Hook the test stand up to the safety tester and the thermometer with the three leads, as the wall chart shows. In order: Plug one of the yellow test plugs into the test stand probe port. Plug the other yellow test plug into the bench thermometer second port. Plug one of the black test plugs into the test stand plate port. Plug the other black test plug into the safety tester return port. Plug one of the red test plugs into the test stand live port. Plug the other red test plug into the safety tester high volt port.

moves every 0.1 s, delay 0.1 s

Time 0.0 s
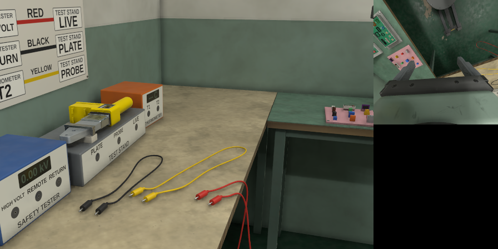C518 R643534548499600505438503422110e733473530

hold
B503500500
B511500500
B523500500
B535500500
B545500500
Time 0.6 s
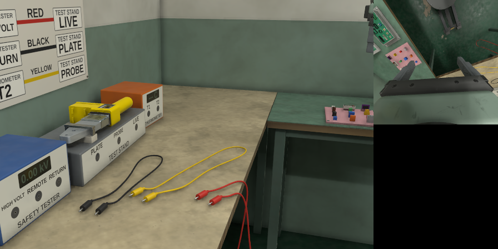C518 R637534550499600505438503422110e728473531

B552500500
B558500500
B562499500
B565499500
B565500501
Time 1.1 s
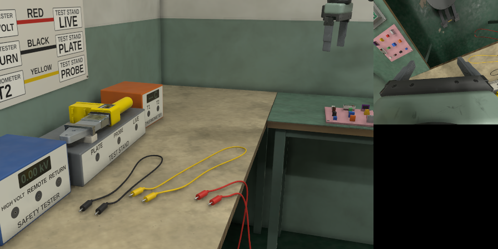C518 R607534559499600505438503422110e700473540

B563500501
B559500500
B553500500
B545500500
B536500500
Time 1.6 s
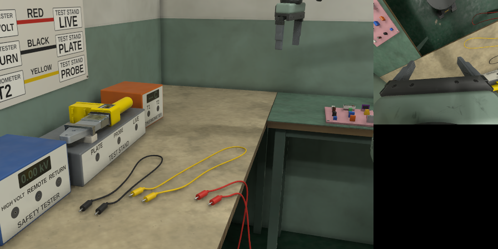C518 R576534568500600504438503422110e668473550

B526500500
B515500500
hold
hold
R490506489497505502493 B500500500
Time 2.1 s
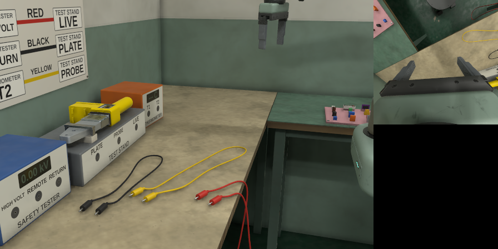C518 R567534571499600504438503422110e656473553

R478513476495510504486
R468518467493513506500
R464520461491516507492
R461523458490517506500
R460523457490517505493
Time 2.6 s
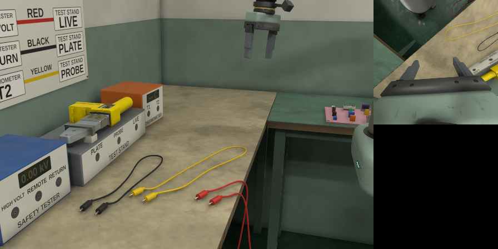C518 R552543555490599493422488438088e649473555

R461522458490517504500
R461522458490517503493
R460523458490517502500
R460523458490517502492
R461522458491517501500
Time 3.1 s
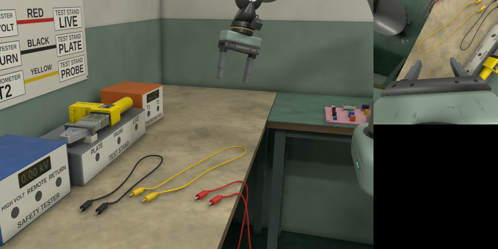C518 R530556532481596480408475470066e629473557

R461522458491517500493
R461522458491517499500
R461523459491517498493
R461523459492516497500
R461523459493516497493
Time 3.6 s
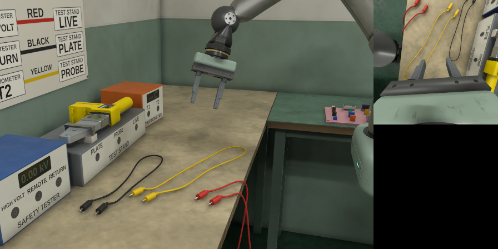C518 R509568509475592471403476505052e604476554

R461523458493516496500
R461523459493516495492e451513475
R461523460494516494500
R462522459494516494493e454524477
R463523460495516493500e457536485
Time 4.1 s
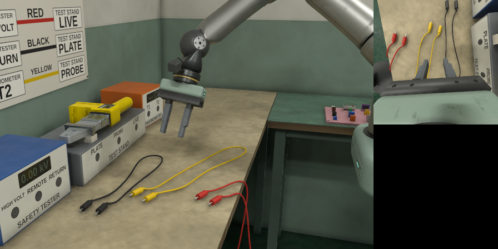C518 R488581486475591466407488536030e577483542

R465523462496515493500e459544488
R471520468497511495500e468538488
R479517477498507497500e477525486
R487512486500504499500e485514488
R493508492e492506492
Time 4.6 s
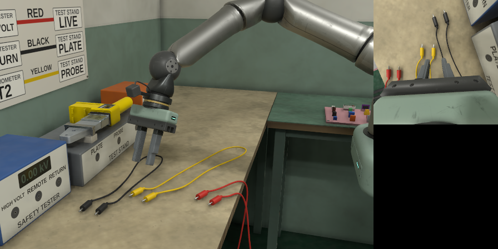C518 R473592469478591466416500555030e558502534

R497505497500501500500e496503496
R499503498e498502498
R499501499e499501499
hold
hold
hold
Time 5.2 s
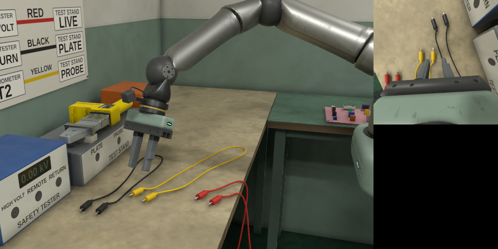C518 R471594468477591466417500556030e555504531

R499511491500503500500e495506496
R498521484500506500500e491518497
R498524486500505500500e491525501
R499521494e494523504
R499516498e496516503
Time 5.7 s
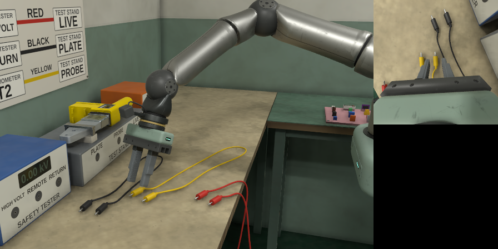C518 R471602463476591468421500561030e552511531

R500511499e498510502
R500505500
R500502500
hold
R500500500500500500470
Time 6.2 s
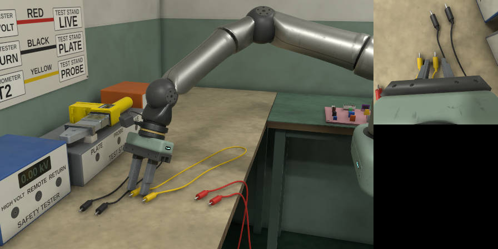C518 R471606462475591468421500561030e551516532

hold
hold
hold
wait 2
R500484503500502500500
R499469510500506500500
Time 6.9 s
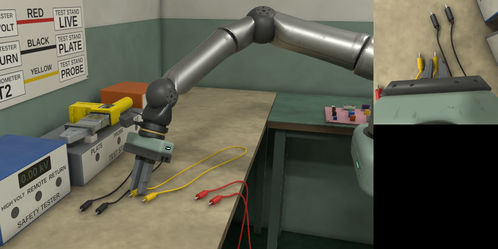C518 R471605462475591468421500561013e551516532

R498470527500517500500
R497481544500528500500
R497487552500532500500e519475512
R497491554499533499500e517490519
R497495554499534499500e515498520
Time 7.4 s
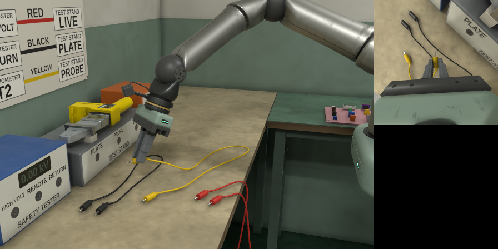C518 R469593482464591481454500589013e559501536

R498498554499534499500e513496514
R498501554499534499500e510499512
R497503552499532499500e506501509
R491506543499526500500e500511508
R486507532500518500500e495517505
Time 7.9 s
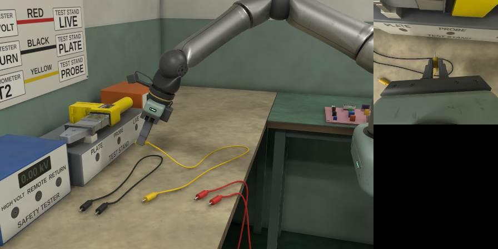C518 R467593511460592503514503599013e565500544

R485507519500509500500
R488504508500503500500
R493502502
R496501501
R497500500
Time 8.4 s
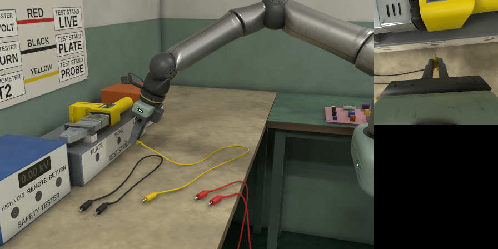C518 R461596519461592507527504596013e562507545

hold
hold
hold
hold
R498501501
R496501502
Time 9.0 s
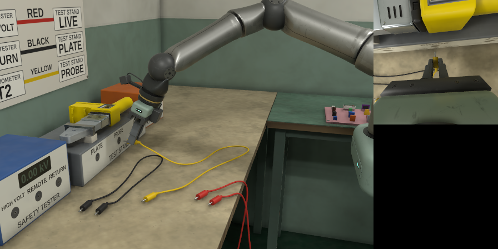C518 R461596519461592507527504596013e562508545

R495501502
R494500502
R494500502
R495500501
R495500501
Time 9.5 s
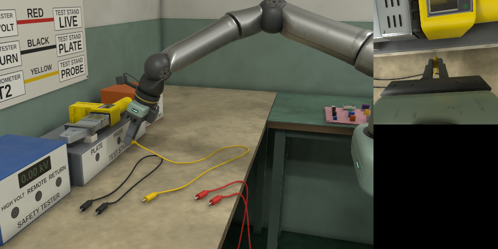C518 R458596520461592507527504596013e561510544

R495500501
R493500502
R493500501
R493500501
R492500501
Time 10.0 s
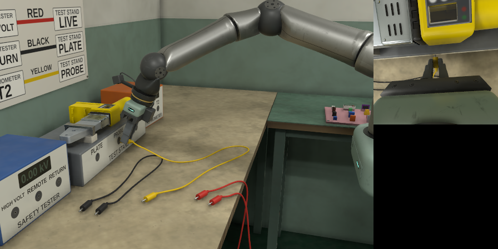C518 R456596521462592508527503596013e559511543

R491501501
R490501502
R492501501
hold
hold
R498500499
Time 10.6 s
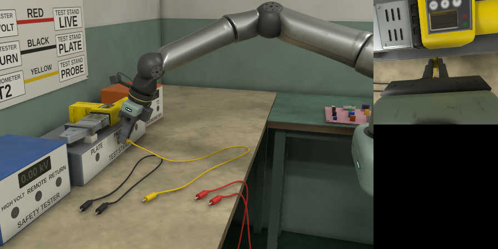C518 R454596521463592508527503596013e558513542

R502501498
R503500498
hold
hold
R500500500500500500500
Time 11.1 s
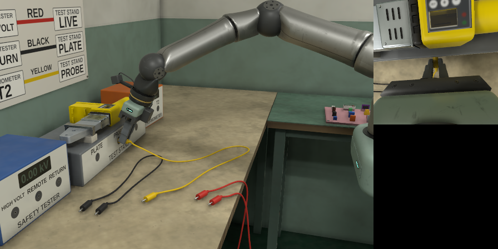C518 R454596521460592508527503596013e559512543

hold
hold
hold
R501500500500500500517
hold
hold
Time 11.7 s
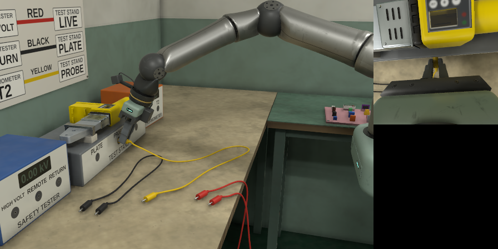C518 R454596521460591508527503596024e559512543

hold
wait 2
R508486495500498499500
R516474487500494499500
R521479469500484500500
R522494452500473501500
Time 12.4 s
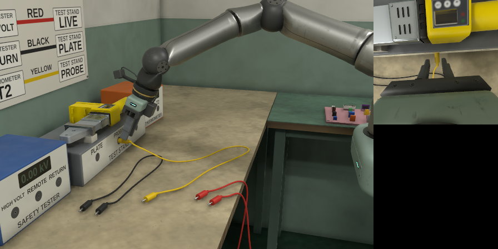C518 R458590518461592506523503597030e562507544

R523501443501468501500
R523502442501467501500
R523504441501466501500
R524505442501466501500
R524504442500466501500
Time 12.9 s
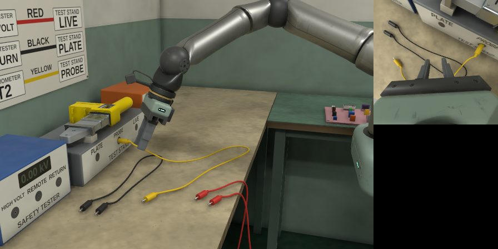C518 R471589489461591485466501594030e564506546

R523504444500468500500
R517506452500474500500
R511508462499481500500
R504508477499489500500
R499508488
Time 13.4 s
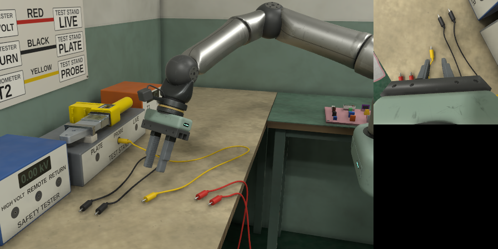C518 R481592461473591468423500564030e558514542

R497506494
R498503497
R499501499
hold
hold
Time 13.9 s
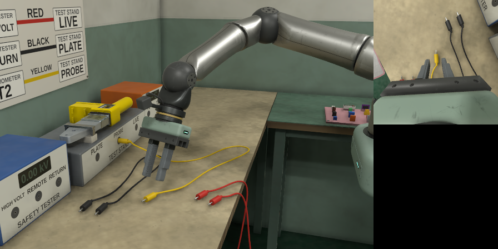C518 R480595458474591466421500561030e555516540

hold
R498511498e497500495
R497521496500501500500e494499490
R497522496e494502491
R499518498
R499513499
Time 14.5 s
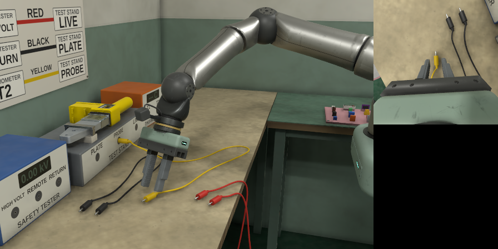C518 R479602456474591467421500561030e553517537

R499508499
hold
R500501500
R500500500500501500470
hold
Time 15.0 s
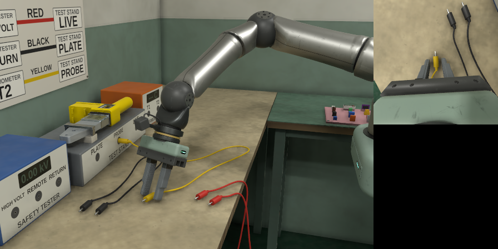C518 R479606456474591467421500561030e552519536

hold
hold
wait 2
R500485504500501500500
R501471512500503501500
R502472531501508501500
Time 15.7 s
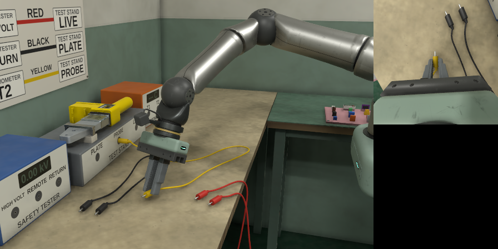C518 R479601457473591467423500563013e553517537

R503483550502512500500
R503489560502515500500
R504492563501516501500
R504493563501516501500
R504494563502515500500
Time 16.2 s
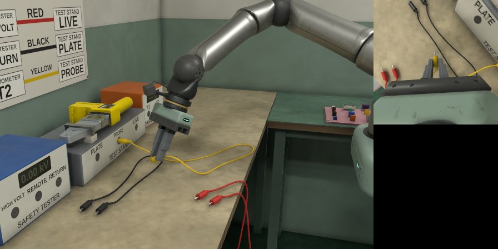C518 R481593487465591477441497581013e567505548

R504495563502515500500
R504496564501516501500
R504496563501516501500
R505497563501516500500
R505498563501516500500
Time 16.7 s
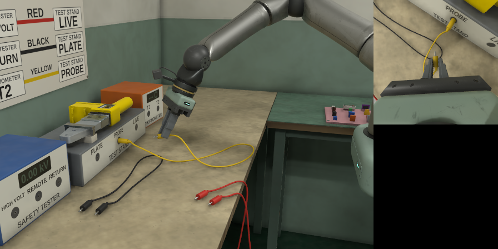C518 R483590521459591491467495594013e581499558

R504499564501516500500
R504500563501516500500
R505501563501516500500
R506502564501516500500
R505502564501516500500
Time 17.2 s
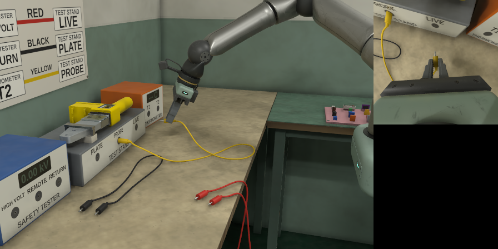C518 R486590557459591505498494600013e591499564

R505503563501515500500
R505504563501515500500
R505505563502516500500
R504505560502516499500
R497506548502512499500
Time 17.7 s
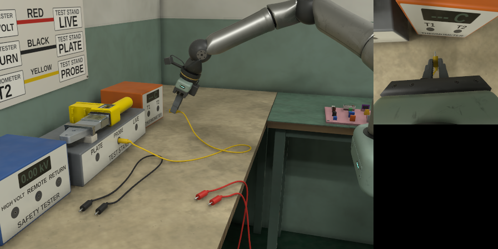C518 R489593591462591518527492596013e594505569

R488507534502507500500
R486506519501503500500
R489504509
R493501503
R496500501
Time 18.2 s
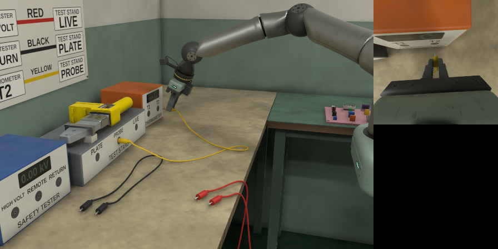C518 R484595605465591523536490593013e588514569

R497500500
hold
hold
hold
R499500501500501500500
R497501502
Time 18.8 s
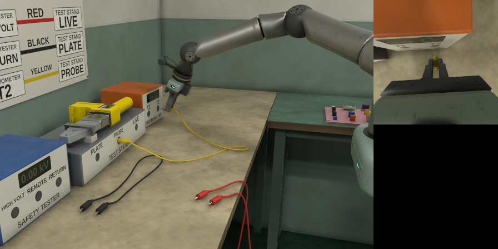C518 R483595605465591523536490593013e587515569

R495501502
R495500502
R495500502
R495500502
R495500502
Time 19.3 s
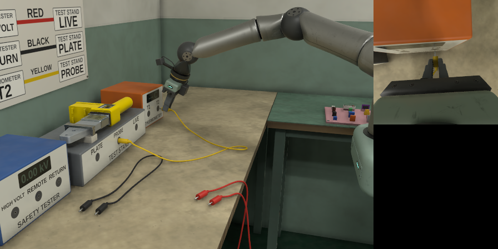C518 R480596606465591523537490593013e584517568

R495499502
R494500502
R493500502
R493500502
R493500502
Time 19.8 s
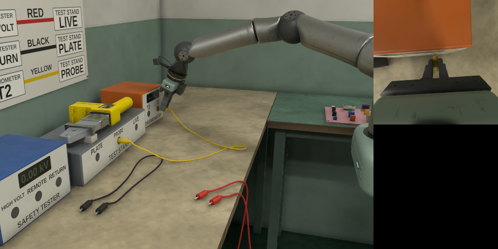C518 R478596607466591523537490592013e581520567

R491500503
R490500503
R491501503
hold
hold
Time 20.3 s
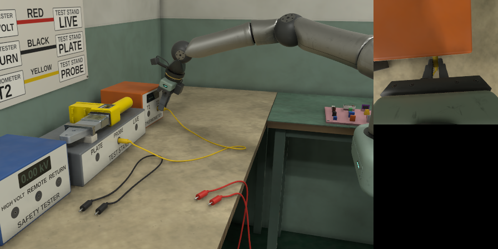C518 R477595608467592523537490592013e579522566

R497500500
R502500498
R503500498
hold
hold
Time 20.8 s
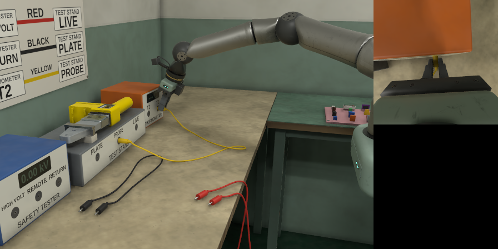C518 R477596608465591524537490592013e581520567

R500500500500500500500
hold
hold
hold
R500500500
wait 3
R500500500500500500517
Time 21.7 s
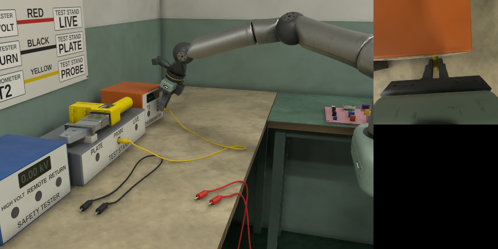C518 R477596608465591524537490592013e581520567

hold
hold
hold
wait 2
R507487495
R515475489500498500500
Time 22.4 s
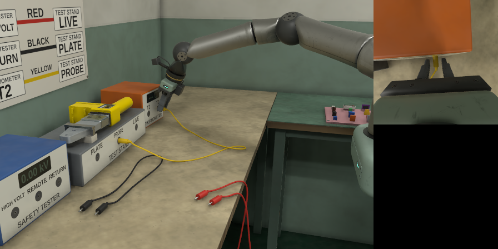C518 R477595608465591524537490592030e581520567

R526471482500492499500
R534477475500487499500
R538479472501484499500
R537482472502484499500
R530488477501486499500
